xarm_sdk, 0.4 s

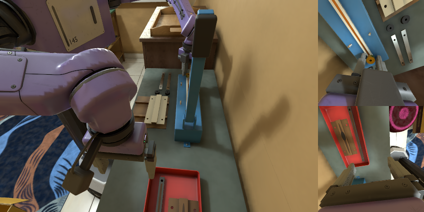R 482 -328 196, 0 0 -100, -96 -29 0, 94. L 461 225 99, 0 0 -100, -92 39 0, 32. Base. Camera 624 -451 524, -32 67 -67, 92 40 -4
right.set_servo_cartesian([481.6, -327.5, 196.1, 179.9, 0.0, -73.1])
right.set_gripper_position(850)
left.set_servo_cartesian([460.8, 224.6, 99.0, -179.8, -0.1, -113.1])
left.set_gripper_position(288)
base.move(0.0, 0.0, 0.0)

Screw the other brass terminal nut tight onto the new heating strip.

right.set_servo_cartesian([481.6, -327.8, 196.0, 179.9, 0.0, -73.1])
left.set_servo_cartesian([460.9, 225.0, 98.8, -179.8, -0.1, -56.9])
